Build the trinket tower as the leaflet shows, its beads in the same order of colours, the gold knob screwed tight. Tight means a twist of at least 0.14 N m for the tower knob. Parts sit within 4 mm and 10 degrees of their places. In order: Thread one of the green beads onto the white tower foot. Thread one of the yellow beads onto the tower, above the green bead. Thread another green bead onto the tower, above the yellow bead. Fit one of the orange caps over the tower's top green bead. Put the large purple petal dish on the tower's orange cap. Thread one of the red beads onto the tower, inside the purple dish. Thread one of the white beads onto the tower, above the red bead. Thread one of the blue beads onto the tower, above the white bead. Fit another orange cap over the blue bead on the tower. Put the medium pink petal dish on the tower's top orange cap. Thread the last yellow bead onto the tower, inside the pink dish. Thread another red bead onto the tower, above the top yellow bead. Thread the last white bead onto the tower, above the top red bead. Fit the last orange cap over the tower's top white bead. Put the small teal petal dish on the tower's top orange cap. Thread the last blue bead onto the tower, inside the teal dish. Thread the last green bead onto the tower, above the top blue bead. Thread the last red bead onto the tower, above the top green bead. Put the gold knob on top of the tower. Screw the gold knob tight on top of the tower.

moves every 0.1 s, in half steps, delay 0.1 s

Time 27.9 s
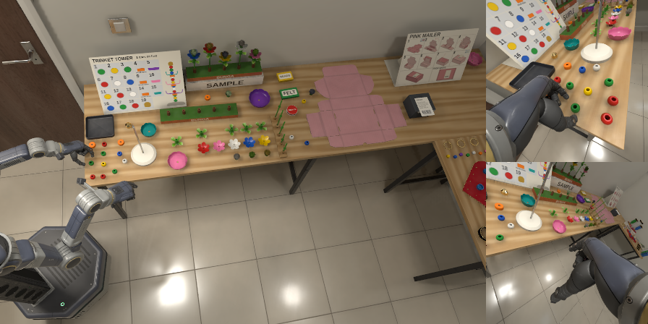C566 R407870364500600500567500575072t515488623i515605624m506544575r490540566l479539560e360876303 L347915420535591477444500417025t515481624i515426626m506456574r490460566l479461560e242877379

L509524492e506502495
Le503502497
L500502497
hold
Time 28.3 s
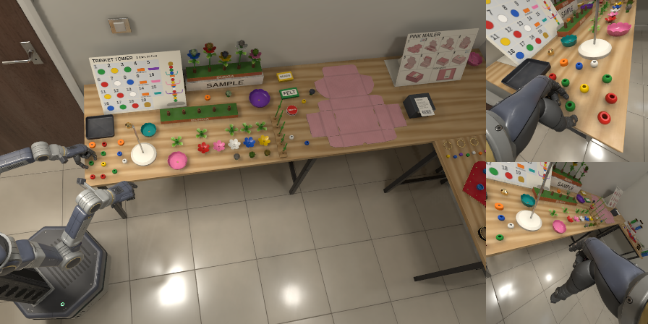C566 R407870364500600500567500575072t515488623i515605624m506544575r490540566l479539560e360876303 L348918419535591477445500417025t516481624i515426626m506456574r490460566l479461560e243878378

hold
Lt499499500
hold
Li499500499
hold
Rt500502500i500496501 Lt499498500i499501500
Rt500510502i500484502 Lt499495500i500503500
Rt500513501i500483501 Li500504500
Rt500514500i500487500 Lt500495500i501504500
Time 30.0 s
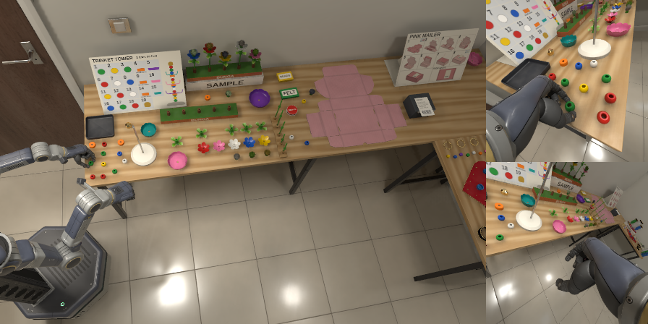C566 R407870364500600500567500575029t515515624i515574625m506543574r490540566l479539559e360876303 L348918419535591477444500417011t516472625i515436625m506456574r490460566l479461560e243878378

Rt500504500i499500500m500500501r500499500l500501500 Lt499498499i500501500
Rt500504500i500497500m500500501r500500499 Lt500494498i501505498m500500499r500499499l500500499
Rt500500501i500502500r500500501 L499502501t500492498i501507498m500500497r500500497l500500497
R510492488503496503500i500501500 L499482501
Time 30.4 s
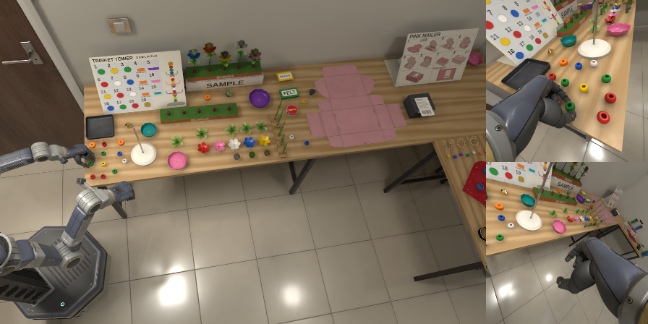C566 R407870364500600500567500575023t515520624i515572625m506543574r490540566l478540559e360876303 L348918419535591477444500417009t516472624i516438625m506456573r490460565l479461558e243878378

R527482473505490509500 L499456501t499492498m500500497r500500497l500500497
R547470457508484515500 L497430508500506500500t500494499i501504499m500500497r500500497e492486542
R560462445511480517500 L492416518500510500500t500496499i500504499m500500497l500499498e489474567
R565460441512478519500 L487410531500518500500m500500497r500499498e485460584
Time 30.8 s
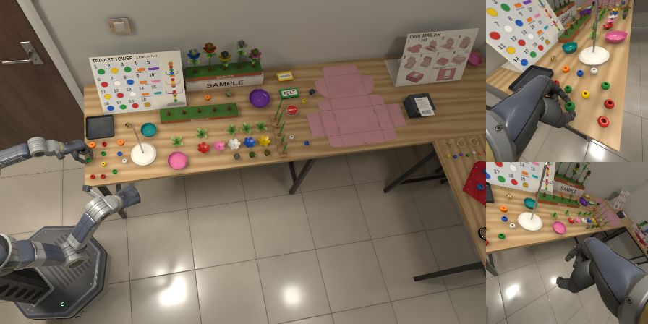C566 R417863354488599506556502583025t515519625i515574625m506543574r490540566l478540559e369872303 L347903422534591475440500420009t515471624i515437625m506456569r491460561l479460555e241875386

R565460441510478520500 L484408542500524500500e483448594
R566458442510478520500 L482404549500528500500e486438597
R568458441512478519500e579444468 L484404550499528499500e492434589
R565460441512478519500e578438443 L484404550499528499500e497432579
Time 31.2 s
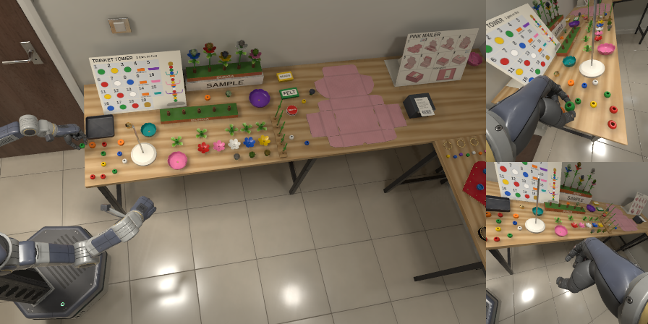C566 R430855344474596510543502590025t515519625i515574625m506543574r490540566l478540559e385862300 L344885431529591470427500432009t515471624i515437625m506456567r491459560l479460555e238863406

R564462439510480520500e572432431 L482404549500528500500
R553466449509482516500e558434442 L482402549500528500500
R540474464508488512500e540446458 L482404549499528499500
R522486480504494507500e521468478 L481406550499528499500
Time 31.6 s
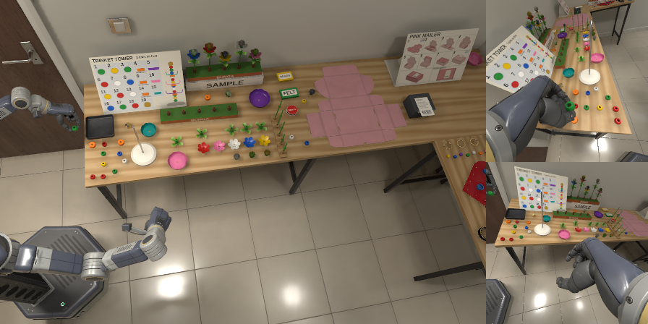C566 R441848333461591512530500595025t515519625i515574625m506543574r490540566l478540559e398848288 L340864442521591464414500449009t515471624i515437625m506456567r491459560l479460555e239847420

L481406550499528499500
L484404550500528500500
L482406549500528500500
L485418540500524500500
